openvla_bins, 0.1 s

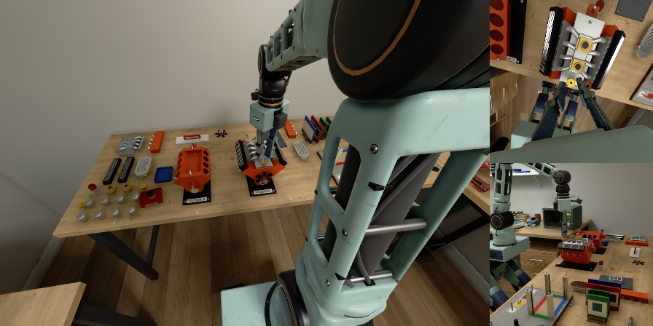R 66 -29 611, 0 71 70, 76 -46 47, 27. Base. Camera 1392, 0 -70 -71

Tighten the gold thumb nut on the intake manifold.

128 128 128 128 98 96 49 128 128 128
